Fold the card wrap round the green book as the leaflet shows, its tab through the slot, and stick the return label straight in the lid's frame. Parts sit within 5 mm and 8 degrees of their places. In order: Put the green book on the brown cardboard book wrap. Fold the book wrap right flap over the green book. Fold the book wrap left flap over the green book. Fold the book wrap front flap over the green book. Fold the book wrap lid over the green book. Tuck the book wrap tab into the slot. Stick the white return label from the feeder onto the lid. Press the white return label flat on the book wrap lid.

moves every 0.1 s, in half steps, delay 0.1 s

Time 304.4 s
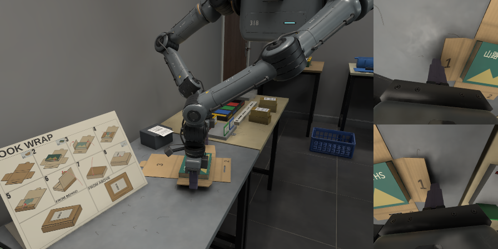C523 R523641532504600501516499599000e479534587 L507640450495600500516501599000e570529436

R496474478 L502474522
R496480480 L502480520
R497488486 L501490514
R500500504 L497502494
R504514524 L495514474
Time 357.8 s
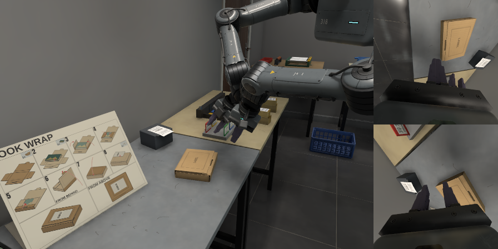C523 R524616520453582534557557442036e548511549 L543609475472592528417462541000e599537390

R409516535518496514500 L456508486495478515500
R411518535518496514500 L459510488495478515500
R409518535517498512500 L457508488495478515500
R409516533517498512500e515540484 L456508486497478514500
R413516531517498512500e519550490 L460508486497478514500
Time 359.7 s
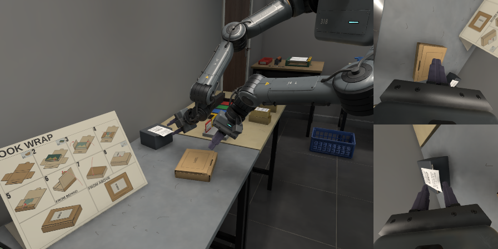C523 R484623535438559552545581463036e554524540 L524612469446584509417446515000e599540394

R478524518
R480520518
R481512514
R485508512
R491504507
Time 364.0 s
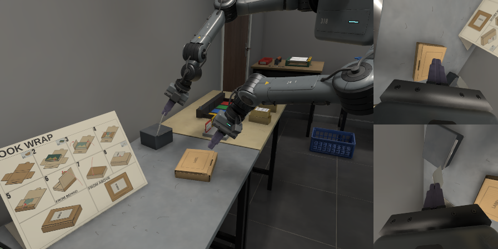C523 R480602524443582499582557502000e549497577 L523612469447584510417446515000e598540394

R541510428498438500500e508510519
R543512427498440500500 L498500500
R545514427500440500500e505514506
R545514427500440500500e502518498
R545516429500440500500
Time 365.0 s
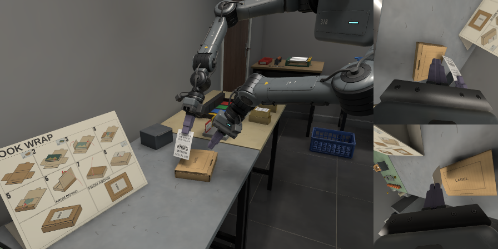C523 R503609487475582449536557574000e549504572 L523612469447584510418446515000e598540394

R527520471498468500500
R519522490498480500500
R511524511
R508522523
R505518528
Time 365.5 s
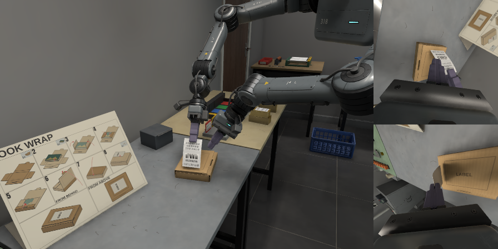C523 R509616484485582444521558579000e549508570 L523612469447584510417446515000e598540394

R507516527
R507514527
R507514525e510514523
R506512521e510516521
R503508514e507508513
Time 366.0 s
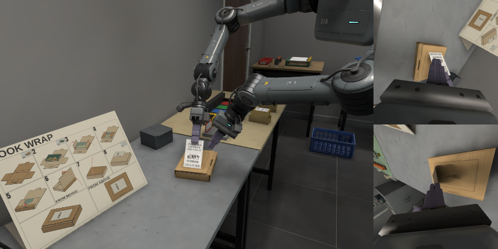C523 R510620491485582444521558579000e551510576 L523612469447584510417446515000e598540394

R501504506e502504504
Re500502500
R500500502
hold
hold
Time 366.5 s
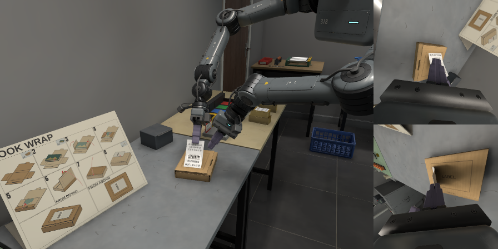C523 R511620492485582444521558579000e552511577 L523612469447584510417446515000e598540394

hold
hold
hold
R500500498
hold
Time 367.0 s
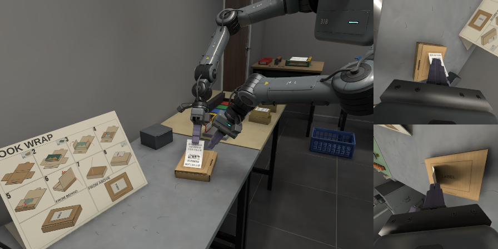C523 R511620492485582444521558579000e552511576 L523612469447584510417446515000e598540394

hold
hold
R503512514 L491512507500502500500
R509526525 L479526514
R509532529 L474534519
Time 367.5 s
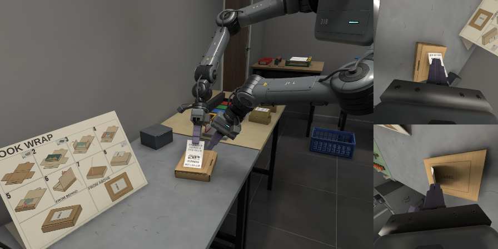C523 R511623495485582444521558579000e553512578 L521615471447584510418446516000e597540396

R508532521 L472536519
R504530516 L470536519
R503528512 L472536519
R503526510 L472536521
R503526508 L472536519
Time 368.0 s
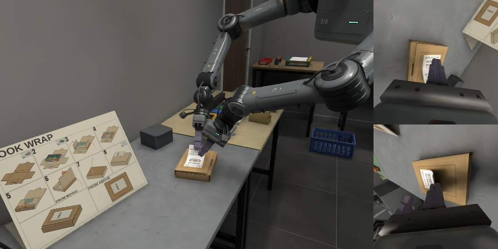C523 R513631499485582444521558579000e554517578 L513625476447584510418446516000e593542408

R503526506 L472536521
R503522506 L474536519
R500516504 L479534514
R500508500 L485532510
R500504500 L490526505
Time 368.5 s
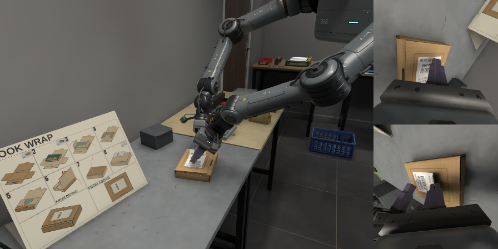C523 R513636500485582444521558579000e555521576 L507635481447584510418446516000e591543421

L494520503
L496514498
hold
L498506498
hold
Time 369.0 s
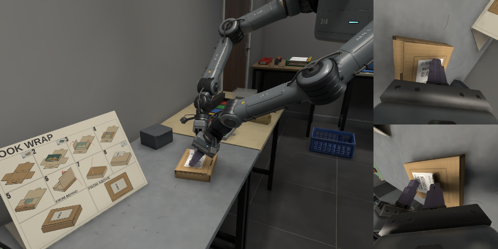C523 R513637500485582444522558579000e556521576 L506637481447584511418446516000e591544424

hold
R500500500502500502513
hold
hold
hold
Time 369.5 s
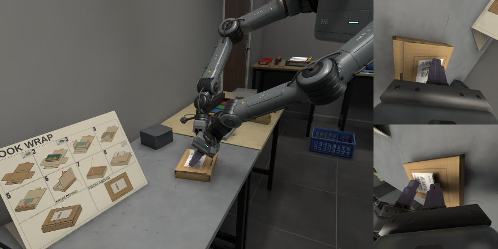C523 R513637500485582445522557579004e555521576 L506637481447584511418446516000e591544424

hold
R500500500500500500500
R500494504 L498500500
R503482510 L498492500
R504460522 L504488518
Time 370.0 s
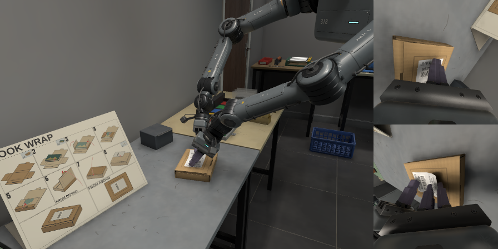C523 R514635501485582445522557579013e555519578 L506637481447584510418446516000e591543424

R507436533 L513488549
R508428541 L514500557
R510434539e516458561 L507514533
R506452521 L502516504
R503478506
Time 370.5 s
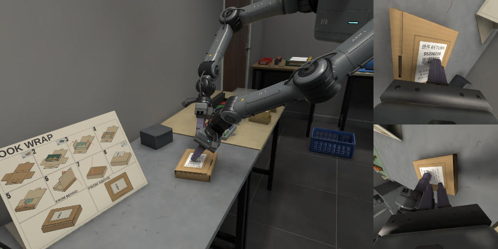C523 R516618510485582445522557579013e558508592 L508637490446584510418445516000e591544430

R503484506 L502500496
R506470516 L502492496
R506460521 L505488512
R504462522 L508490537
R504468518 L513496551
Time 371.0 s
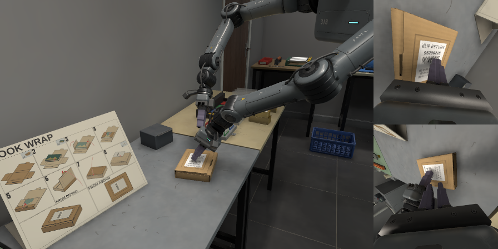C523 R517610514485582445522557579013e561503599 L509636493447584510418446516000e591544431

R504470516 L513498551e500496538
R503476512 L509504533e499496532
R503484508 L504512516e502498524
R502492504 L502516502
L502510500
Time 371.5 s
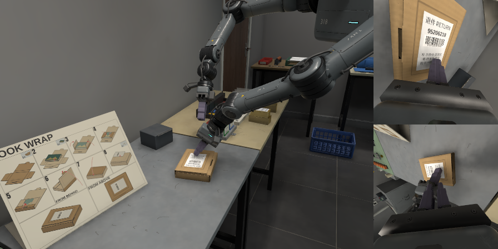C523 R518605517485582445522557579013e563499603 L511637501447584510418446516000e592544439

hold
L500506500
R500500502
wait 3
R500500500500500500540 L504486500500500500540
R500500500500500500540 L508466499500500500540
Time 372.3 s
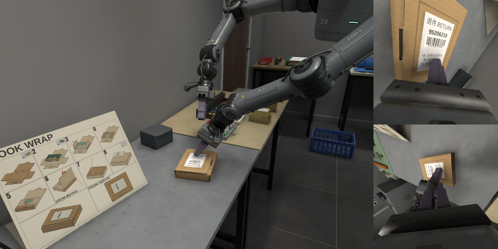C523 R518605517485582445522557579013e563499603 L511637501447584510418446516000e592544437

R500498498500500500540 L512446497500500500540
R500498498500500500540 L518438494500500500540
R500500500500500500540 L528428495500500500540
R500502500500500500540 L538424494500500500540
L541422492500500500527
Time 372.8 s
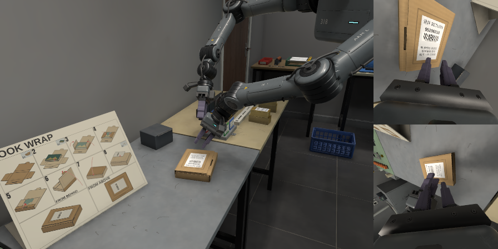C523 R518604517485582445522557579041e563499603 L517621500446584510418445516040e591544423

R500500500 L541428492
L533442493
L524460496
L512480499
R500500500
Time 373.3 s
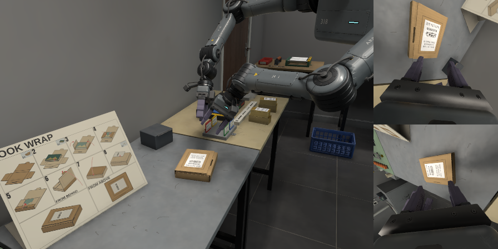C523 R518604517485582445522557579060e563499603 L526605498446584510418445516060e595546416

hold
hold
L489516489
L475530476
L464542463
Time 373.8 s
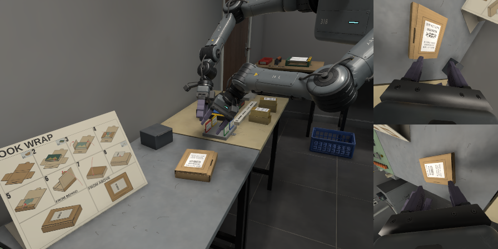C523 R518604517485582445522557579060e563499603 L523608496447584510418446516060e594545415

L458552458
L457556456
L457556456
L458554458
L460552462
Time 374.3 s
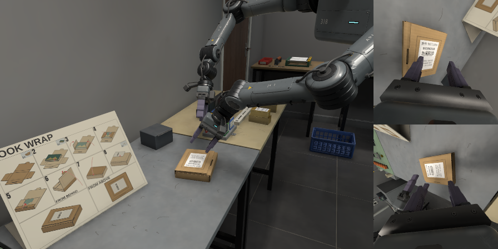C523 R518604517485582445522557579060e563499603 L511623484447584510418446516060e592543414

L474544477
L487538489
L496532498
L498524500
L498512498
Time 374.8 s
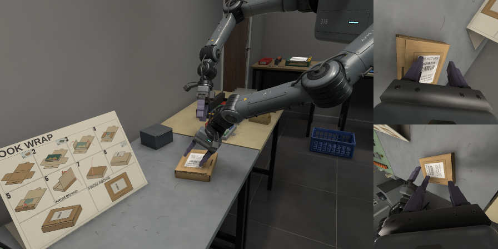C523 R518604517485582445522557579060e563499603 L507633481447584510418446516060e592544419

L498504498
hold
hold
L500486498e495492488
L502466498
L512444499
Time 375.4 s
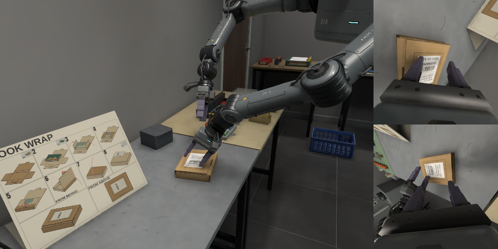C523 R518605517485582445522557579060e563499603 L507630480447584510418446516060e591543417

L522434496
L528426495
L531422493
L533422493
L532428495
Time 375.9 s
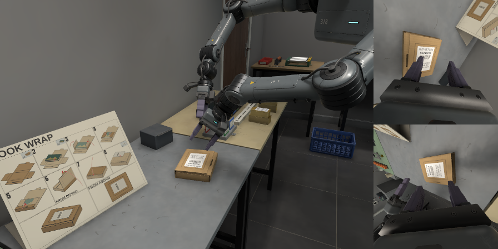C523 R518604517485582444522557579060e563499603 L515610479446584510418445516060e594541404

L526444495
L518462498e501496488
L510482499
L502494500
hold
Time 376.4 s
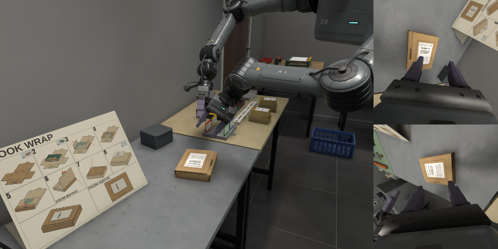C523 R518604517485582445522557579060e563499603 L519600478446584510418445516060e594540402

L500500500
hold
hold
hold
hold
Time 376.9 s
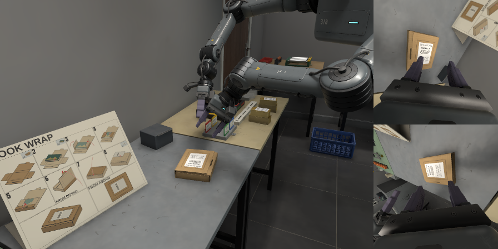C523 R518604517485582445522557579060e563499603 L519600478446584510418445516060e594540402

hold
hold
hold
hold
hold
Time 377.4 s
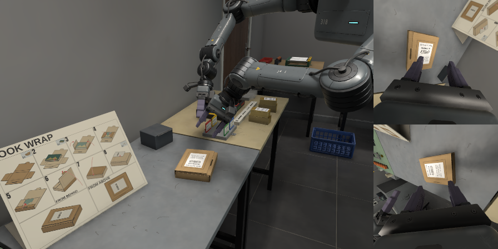C523 R518604517485582445522557579060e563499603 L519600478446584510418446516060e594540402

done
